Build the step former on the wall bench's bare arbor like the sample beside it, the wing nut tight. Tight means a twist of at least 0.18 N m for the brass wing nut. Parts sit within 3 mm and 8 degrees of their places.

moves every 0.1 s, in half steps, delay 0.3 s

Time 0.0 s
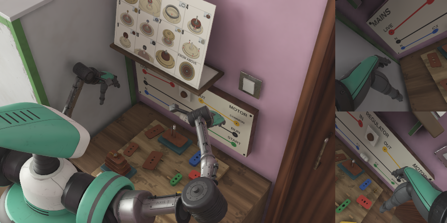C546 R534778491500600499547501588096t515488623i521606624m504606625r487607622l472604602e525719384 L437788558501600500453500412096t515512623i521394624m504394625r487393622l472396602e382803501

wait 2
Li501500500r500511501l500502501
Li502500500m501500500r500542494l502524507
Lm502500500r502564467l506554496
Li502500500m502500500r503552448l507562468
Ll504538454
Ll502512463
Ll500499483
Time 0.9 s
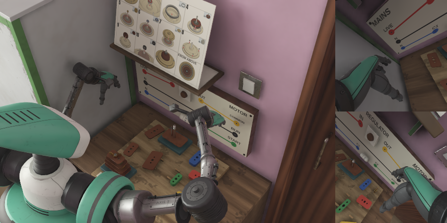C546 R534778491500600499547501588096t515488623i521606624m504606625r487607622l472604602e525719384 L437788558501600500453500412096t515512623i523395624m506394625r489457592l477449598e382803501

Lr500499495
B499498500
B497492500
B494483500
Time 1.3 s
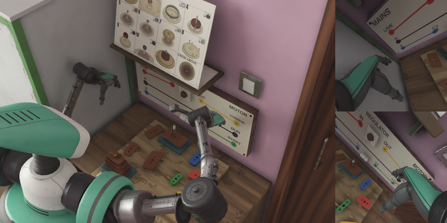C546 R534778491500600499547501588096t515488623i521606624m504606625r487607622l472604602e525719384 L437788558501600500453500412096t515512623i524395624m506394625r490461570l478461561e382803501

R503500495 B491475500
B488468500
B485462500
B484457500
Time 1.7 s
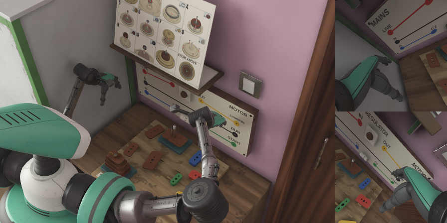C546 R537778488500600499547501588096t515488623i521606624m504606625r487607622l472604602e530719380 L439788555501600499453500412096t515512623i524395624m506394625r490460567l478461560e386803496

B483455500
B483454500
B483454500
B483456500
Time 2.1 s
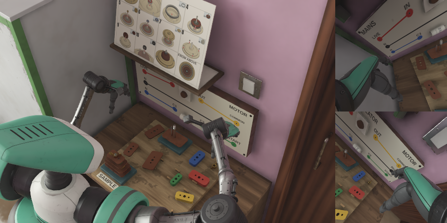C546 R549778474500600499547501588096t515488623i521606624m504606625r487607622l472604602e542719366 L452788541501600500453500412096t515512623i524395624m506394625r490460567l478461560e399803482

B484460500
B487465500
B490471500
B492478500
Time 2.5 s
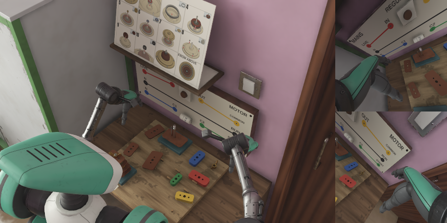C546 R563778458499600499547501588096t515488623i521606624m504606625r487607622l472604602e555719351 L465788526501600500453500412096t515512623i524395624m506394625r490460567l478461560e412803467

B495486500
hold
hold
hold
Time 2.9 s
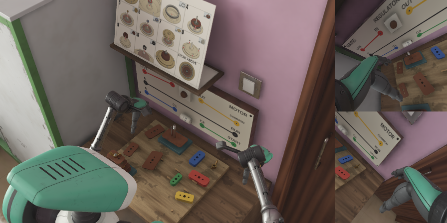C546 R571778449499600500547501588096t515488623i521606624m504606625r487607622l472604602e562719343 L474788516501600500453500412096t515512623i524395624m506394625r490460567l478461560e419803459

hold
hold
hold
hold
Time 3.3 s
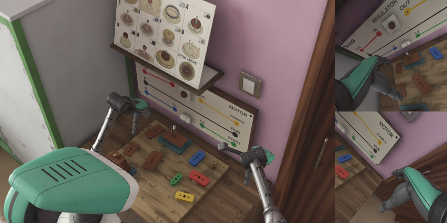C546 R570778450500600499547501588096t515488623i521606624m504606625r487607622l472604602e562719343 L473788517501600500453500412096t515512623i524395624m506394625r490460567l478461560e419803459

hold
L500502503i500502501
L510514513498504497500t500494501i500508501m500506500e490500503
L521530524497508492500t500489501m500512500e477498510
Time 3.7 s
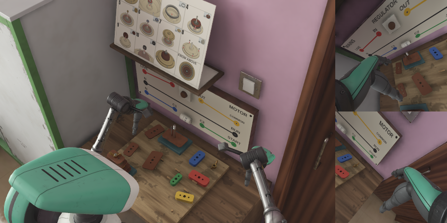C546 R571778449500600499547501588096t515488623i521606624m504606625r487607622l472604602e562719343 L474788516501600500453500412096t515512623i524395624m506394625r490460567l478461560e419803459

L534548540495510487500t500492501e464494516
L541562549492512483500t500494500i500504500m500505500e462490520
L545568554491514482500t500495501m500501500r500500499l501500499e479494512
L544570550492516481500t500486501i499507501m500505500r500500497l501500497
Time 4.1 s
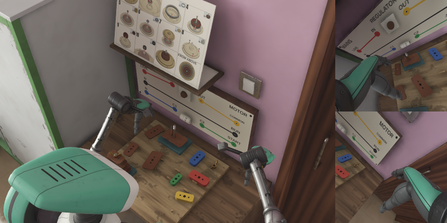C546 R571778449500600499547501588096t515488623i521606624m504606625r487607622l472604602e562719343 L477792520504600498449500414087t515504624i524403626m506402625r490460567l478461560e415802461

L542568541495514481500t500499500i500501500m500501500r500500499l501500500
L540566532496512482500t500503499r500500501e503500498
L534566524497510487500t500507499l500500501e494496502
L530562519499508488500e500498500
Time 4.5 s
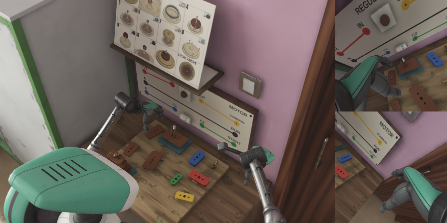C546 R571778449500600499547501588096t515488623i521606624m504606625r487607622l472604602e562719343 L488808531517598490440502420071t515494625i523408626m506408625r490460565l479461558e413802463

L525554513e508502497
L522542506e504502499
L512524503e498500501
hold
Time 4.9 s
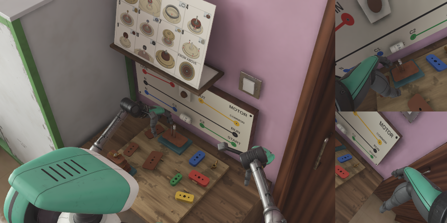C546 R571778449500600499547501588096t515488623i521606624m504606625r487607622l472604602e562719343 L495821535524596486435505424079t515500624i524406626m506406625r490460566l479461559e414801463

hold
hold
L511514504t500496500i500502500m500503500
L522530508t500494500i500504500m500505500e511490504
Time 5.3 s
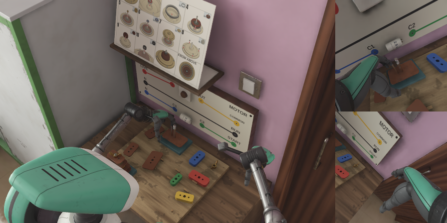C546 R571778449500600499547501588096t515488623i521606624m504606625r487607622l472604602e562719343 L497824536524596487436506424079t515500624i524406626m506406625r490460566l479461559e414801463

L521532507e505490506
L511524504t500494500i500504500m500505500e499494506
L503514500t500495500i500504500m500505500e498500501
Lt500495500i500504500m500505500e497500500
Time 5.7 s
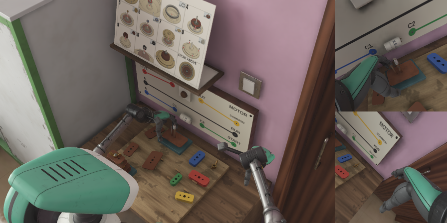C546 R571778449500600499547501588096t515488623i521606624m504606625r487607622l472604602e562719343 L499828537524596487435505424072t515496624i524409626m506410625r490460566l479461559e415799464

Lt500495500i500504500m500505500
Lt500495500i500504500m500505500
Lt500496500i500504500m501500500
Lt500501500i500504500
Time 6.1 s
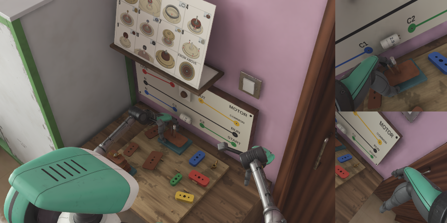C546 R571778449500600499547501588096t515488623i521606624m504606625r487607622l472604602e562719343 L500830537524596487436506424061t515491624i524413626m506415625r490460566l479461559e415799464

L498500494t500495500i500502500m500503500
L495500491t501480497i499509499m499511498r500500497l500500498
L489500483499500498500t502467493i499516498m499518496
L486500475t503465491i499521497m500521495r500500497l501500497
L481498469t502468492i499523497m500523494r500500497
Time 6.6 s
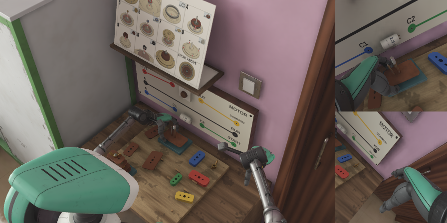C546 R571778449500600499547501588096t515488623i521606624m504606625r487607622l472604602e562719343 L500830536524596487436506424056t515486624i524415626m506416626r490460566l479461559e414800464

L480498465t502471492r500500497l501499498
L483498468i498525497r500500497l500500498
L487498474t500470492r500500497l500500498
L490498485
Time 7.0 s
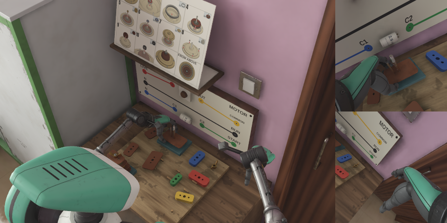C546 R571779450499600499547501588096t515488623i521606624m504606625r487607622l472604602e562719343 L497830533525596487436506423054t517483624i524413625m506414625r490460562l479461556e410803461

Lt499470492r500499497l500499498
hold
hold
L494498492500506500500t498469491i500524497m500522495r499499498l500499498
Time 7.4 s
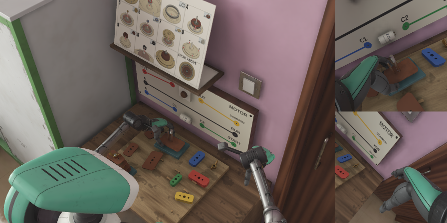C546 R571778449499600499547501588096t515488623i521606624m504606625r487607622l472604602e562719343 L496830530525596487437506423054t518483624i523414625m506415625r491460559l479460554e408805460

L493498491500510500500
L491498489500510500500
L491498489500510500500t496470491r500498499
L493498491
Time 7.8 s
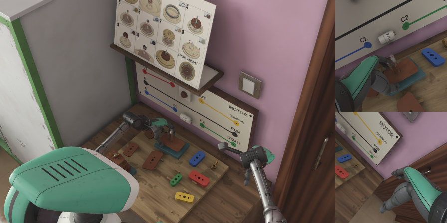C546 R571778450499600499547501588096t515488623i521606624m504606625r487607622l472604602e562719343 L495830529525596487435506425054t518483624i523413625m506415625r490459556l478459551e407805460

hold
hold
Lt495477495i500518499m501517497
Lt498492499i500506500m500506499
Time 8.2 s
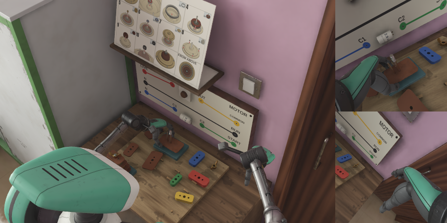C546 R571778449499600499547501588096t515488623i521606624m504606625r487607622l472604602e562719343 L495830529525596486432506427054t518483624i523413625m506415625r490457556l478459551e407805460

L496498495t500501500i500499500m500499500
Lt500501500i500499500
Lt500502500i500499500m500499500
Lt500503500i500499500m500499500
Lt500507500i500497500m500496500r500501501l500501501
Lt499515500i501491500m501490500r500501502l501502503
Lt498518500i501488500m501484500r500502506l500502505
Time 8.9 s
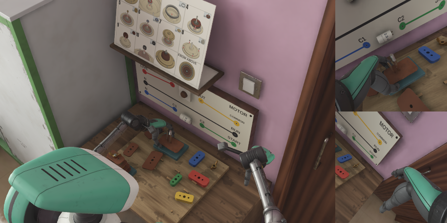C546 R571778449500600499547501588096t515488623i521606624m504606625r487607622l472604602e562719343 L494830528524596486432506427060t518485624i523409625m505411625r490457556l478459551e406805460

Lt498519499m501486500r500501504
Lt498514499i500494499r500501507l500500502
Lm500498500l501500502
Lr500501504
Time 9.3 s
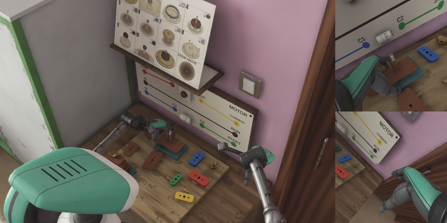C546 R571778449500600499547501588096t515488623i521606624m504606625r487607622l472604602e562719343 L494830528524596485431506427093t516504624i524396625m506396626r490459560l478461555e406805460

hold
Lr500500501l500500502
L502498503
L506498508l500500502
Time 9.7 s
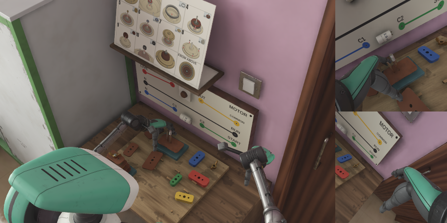C546 R571778449500600499547501588096t515488623i521606624m504606625r487607622l472604602e562719343 L494830528524596485431506428096t515512623i524394624m506394626r490460565l479461557e406805460

L506500508
L504500505
hold
L501492502
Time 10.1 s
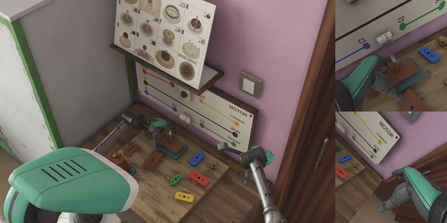C546 R571778449500600499547501588096t515488623i521606624m504606625r487607622l472604602e562719343 L495830529524596485431506427096t515512623i524394624m506394626r490460566l479461559e408804461

L500476500
L500456500501504502500
L500440500506516501500
L502434499510528500500
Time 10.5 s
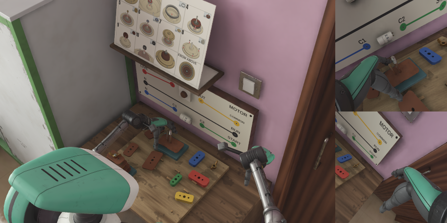C546 R571778449500600499547501588096t515488623i521606624m504606625r487607622l472604602e562719343 L495828530524596485431506428096t515512623i524394624m506394626r490460566l479461559e408804462

L500428500514534499500
L502428496514536499500
L514444479513536500500
L526466462513536500500
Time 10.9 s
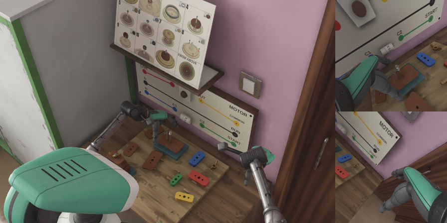C546 R571778449500600499547501588096t515488623i521606624m504606625r487607622l472604602e562719343 L495813529521597489418512444096t515512623i524394624m506394626r490460566l479461559e408799466

L536494449513536500500
L540514444512536503500
L543524441512538503500
L541524442511538501500
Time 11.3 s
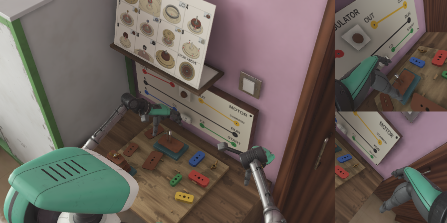C546 R571778449500600499547501588096t515488623i521606624m504606625r487607622l472604602e562719343 L501808521519598494406516468096t515512623i524394624m506394626r490460566l479461559e410796468

L541526442511536501500
L540526441511536504500
L541524442511536504500
L541524442511536504500e517488505
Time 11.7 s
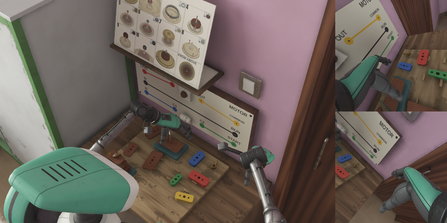C546 R571778449500600499547501588096t515488623i521606624m504606625r487607622l472604602e562719343 L509812511516599498402516493096t515512623i524394624m506394626r490460566l479461559e414798466

L541524442511538504500e518486506
L538524445511538504500e528488501
L541526442509538505500
L540526444509536505500
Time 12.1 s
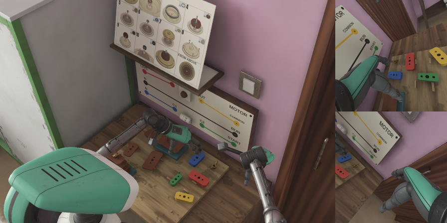C546 R571778449500600499547501588096t515488623i521606624m504606625r487607622l472604602e562719343 L517818499512599503403512521096t515512623i524394624m506394626r490460566l479461559e418796466

L538532445509536505500
L536534452509534505500
L526536465507528505500
L514532479505518503500
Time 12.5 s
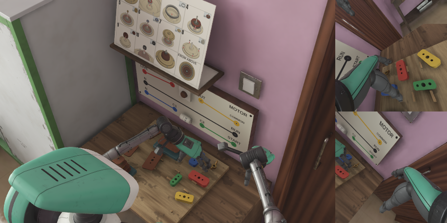C546 R571778449500600499547501588096t515488623i521606624m504606625r487607622l472604602e562719343 L527825486509599507413504550096t515512623i524394624m506394626r490460566l479461559e427794464

L505520491
L500506497500502500500
hold
hold
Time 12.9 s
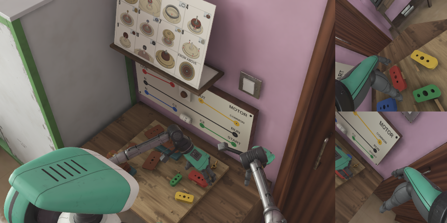C546 R571778449500600499547501588096t515488623i521606624m504606625r487607622l472604602e562719343 L530830482508599510419501559096t515512623i524394624m506394626r490460566l479461559e432793462

L501510502
L501522502500502500500
L500524500
L500516500
